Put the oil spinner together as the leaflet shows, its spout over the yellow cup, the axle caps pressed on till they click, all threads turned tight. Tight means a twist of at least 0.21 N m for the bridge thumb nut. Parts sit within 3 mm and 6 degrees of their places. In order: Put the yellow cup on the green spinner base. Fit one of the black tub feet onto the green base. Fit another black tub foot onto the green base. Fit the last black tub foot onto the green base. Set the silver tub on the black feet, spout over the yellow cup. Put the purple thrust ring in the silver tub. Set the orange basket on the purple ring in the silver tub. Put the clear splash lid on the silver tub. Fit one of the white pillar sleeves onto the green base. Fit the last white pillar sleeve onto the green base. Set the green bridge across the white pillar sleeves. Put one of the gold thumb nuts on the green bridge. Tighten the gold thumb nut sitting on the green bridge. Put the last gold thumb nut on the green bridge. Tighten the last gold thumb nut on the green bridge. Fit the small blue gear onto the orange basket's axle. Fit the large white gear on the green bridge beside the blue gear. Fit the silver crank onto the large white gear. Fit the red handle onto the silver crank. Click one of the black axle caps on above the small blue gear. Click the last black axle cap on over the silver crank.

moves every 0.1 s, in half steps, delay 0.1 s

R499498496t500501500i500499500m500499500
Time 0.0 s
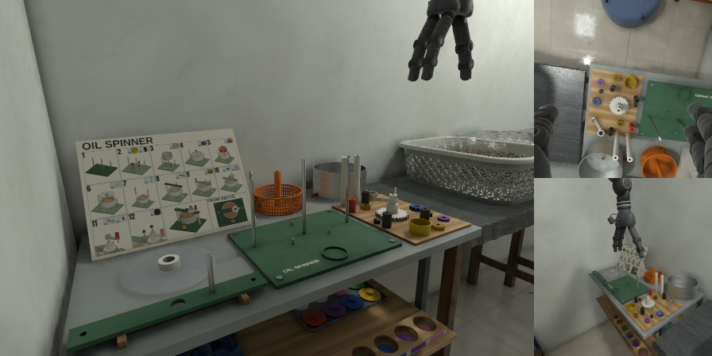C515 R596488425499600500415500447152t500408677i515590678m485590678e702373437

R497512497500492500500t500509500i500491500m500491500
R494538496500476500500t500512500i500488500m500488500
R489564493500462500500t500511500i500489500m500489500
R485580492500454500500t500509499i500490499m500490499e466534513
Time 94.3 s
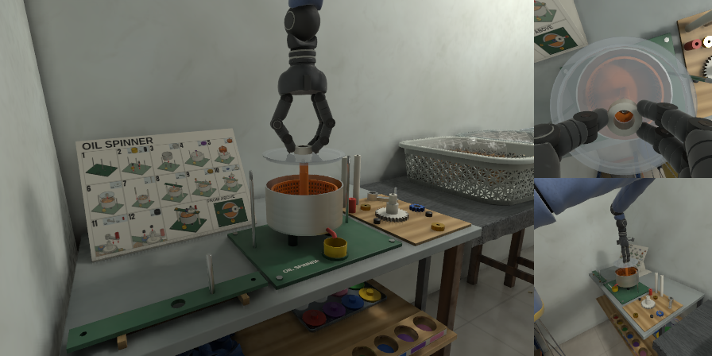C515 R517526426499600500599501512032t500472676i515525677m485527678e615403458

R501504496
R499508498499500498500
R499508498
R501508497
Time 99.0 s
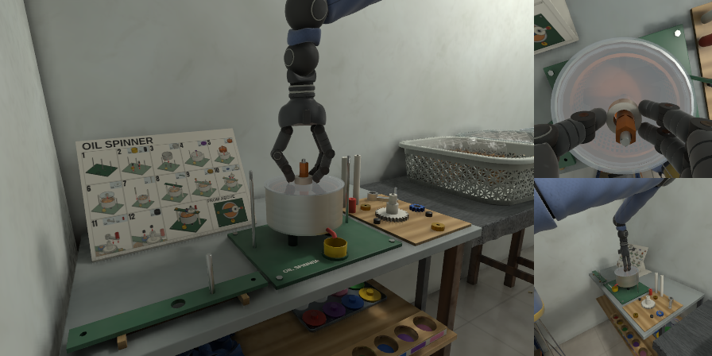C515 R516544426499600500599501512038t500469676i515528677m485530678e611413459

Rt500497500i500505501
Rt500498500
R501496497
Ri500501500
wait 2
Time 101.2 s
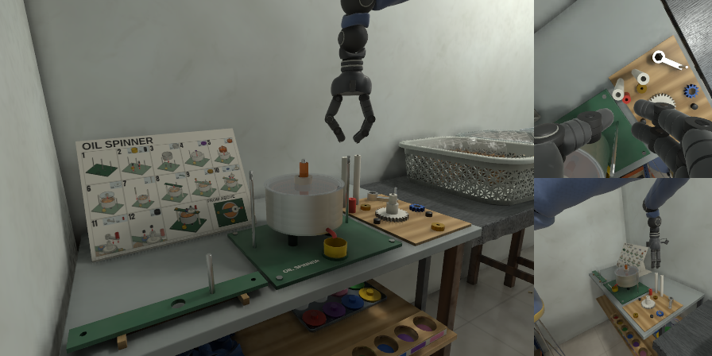C515 R558528473499600501598501482022t500477676i515522677m485521678e660407471

R538538538i500502501e526528508
R516540516t500495502
R503524501
hold
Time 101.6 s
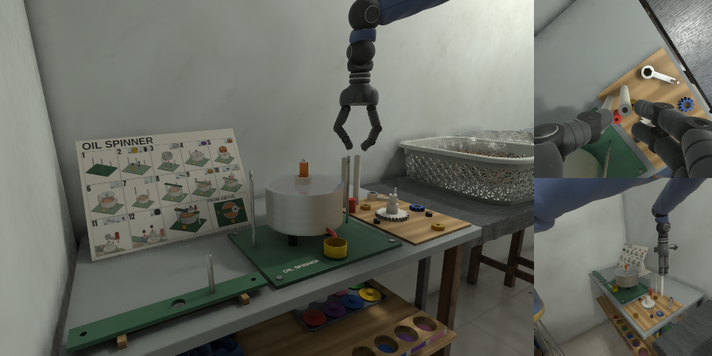C515 R565536481499600501597501478023t500476676i515522678m485522678e667412473

hold
hold
R499514498500502500500
R499532496
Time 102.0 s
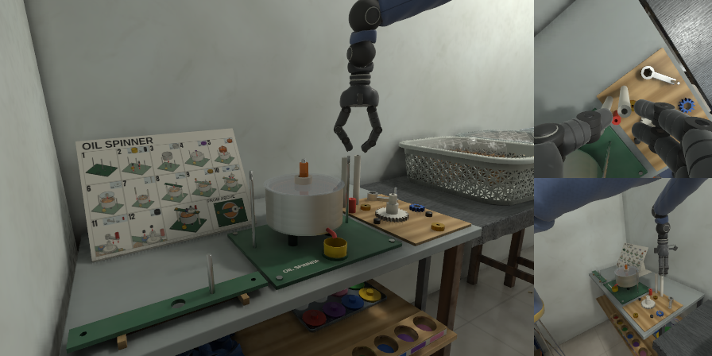C515 R565537481499600501597501477024t500476676i515523678m485522678e668413473

R499538496
R499532498t500504500i500496500m500496500
R499520498
R501506496t500505500i500496500m500495500
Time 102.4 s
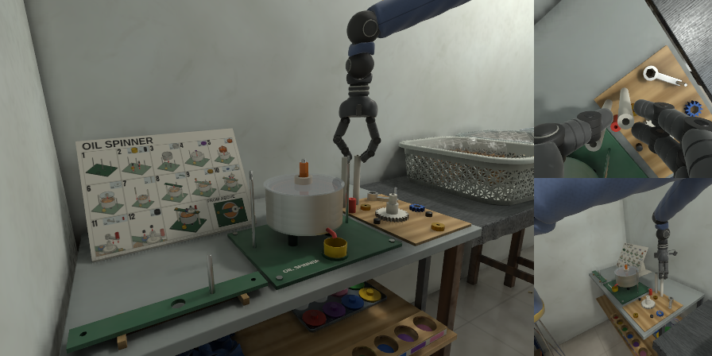C515 R564545481499600501597501477019t500478676i515520678m485520678e666417474

Rt500505500i500495500m500495500
Rt500504500m500496500
Rt500505500i500495500m500495500
Rt500499500i500495500m500495500
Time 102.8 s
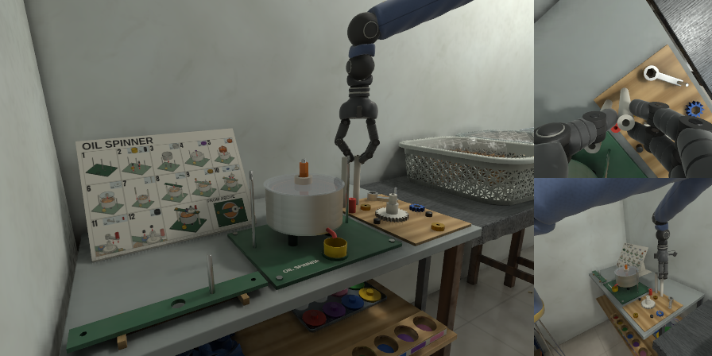C515 R565545480499600501597501477011t500482677i515516678m485516678e666418474

Rt500499500i500495500m500501500
Ri500495500m500501500
Ri500494500
Ri500494500
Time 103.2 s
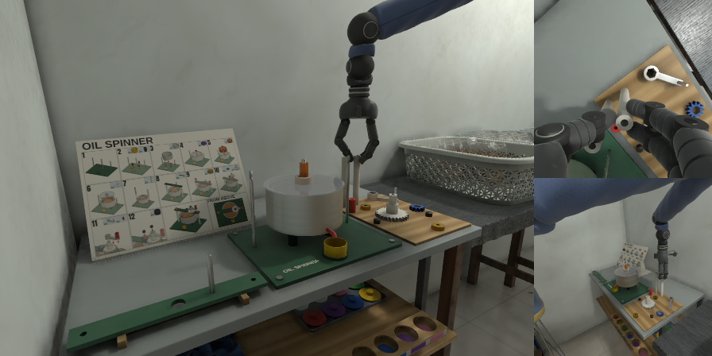C515 R565545481499600501597501477011t500481677i515513679m485516678e666418474

Rt500504499i500497499m500497499
Rt500510496i500494496m500492497
Rt500515494i500490495m500489496
Rt500512495i500491496
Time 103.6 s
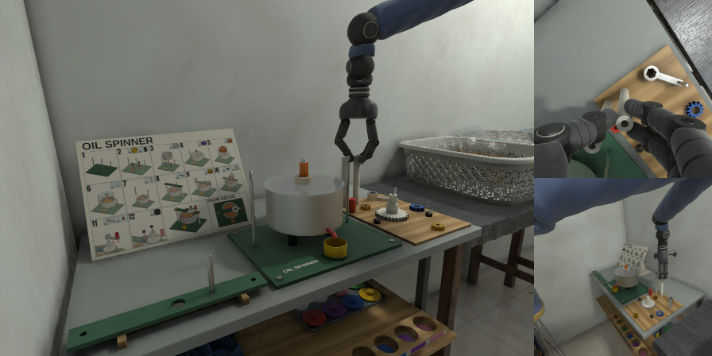C515 R565545480499600501597501477007t500483676i515510678m485514678e666418474

Rt500509496i500493497m500493497
R499492498
R499468498
R501438496t500509497e509474495
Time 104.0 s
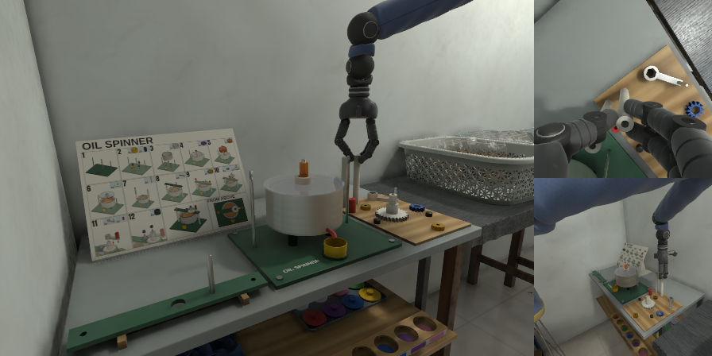C515 R565545481499600501597501477006t500483676i515510678m485514678e666418474

R501406496e516456491
R501390497t500510496m500492497e513450487
R499382496e515452487
R498382494t500511496i500492497m500491497e510452486
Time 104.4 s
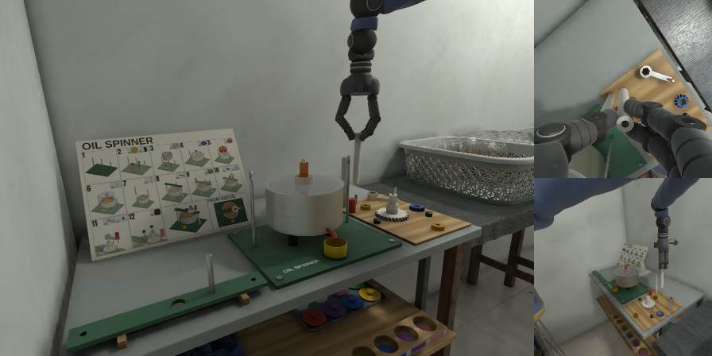C515 R565522480498600501597502477006t500483676i515510678m485514678e671406472

R494384487t500512495i500491496m500490496e503450484
R487390473t500513495i500490496m500489496e494446481
R476406447e478430471
R468426422e467432471
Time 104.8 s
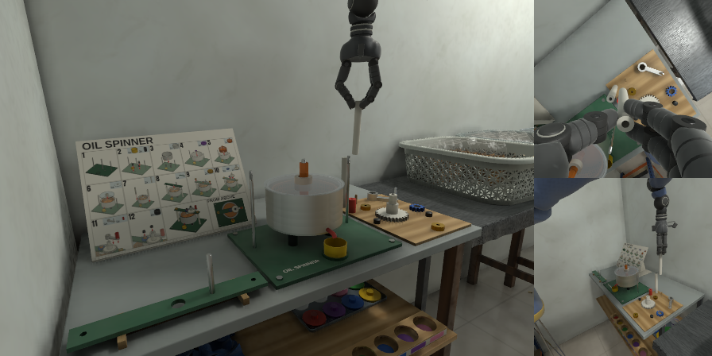C515 R562500475498600501597502477006t500484676i515510678m485514678e670393467

R459452406t500510496i500492497m500491497e458458480
R456478399t500512495i500491496m500490496e449462481
R455492395i500490496m500489496e443458474
R456496399e447470480
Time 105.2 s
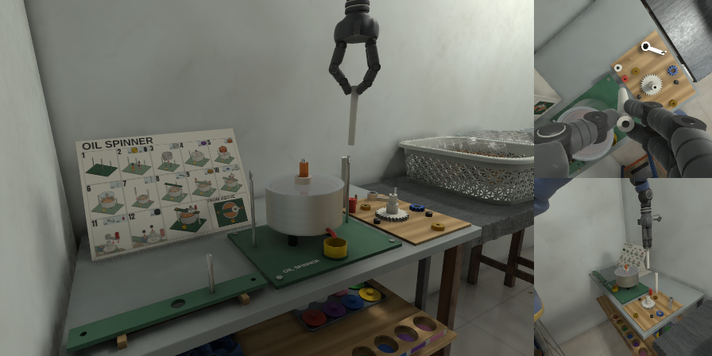C515 R554494457499600502597501477006t500484676i515510678m485514678e663385463

R467506418e457494491
R478512446e470506499
R489510474e487510504
R497504491t500508497i500494497m500492497e497510505
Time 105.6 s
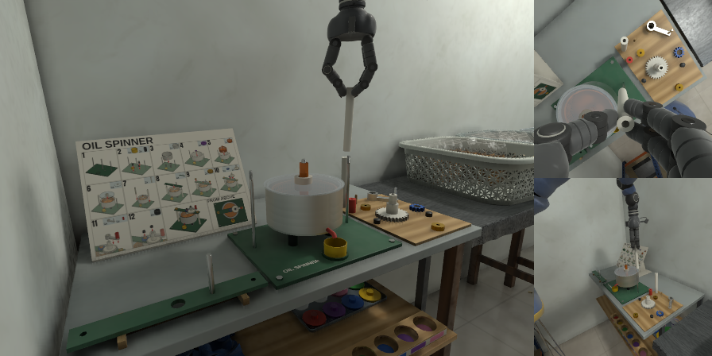C515 R548496442499600501597501477006t500484676i515510678m485514678e653380459

R501500497e504508505
Re503506503
hold
hold
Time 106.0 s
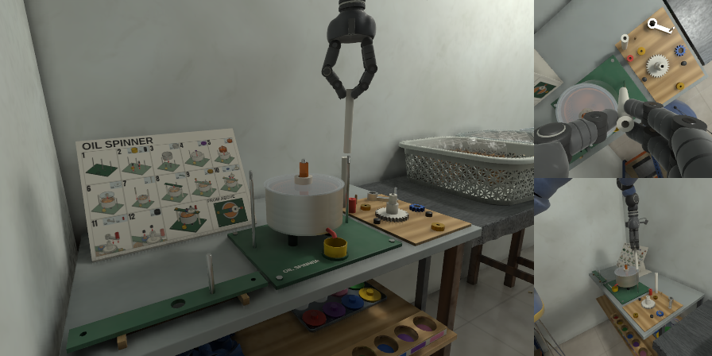C515 R548496442499600501597501477006t500483676i515510678m485514678e652381460

R501498496
R504502492
R506506492
R502508493
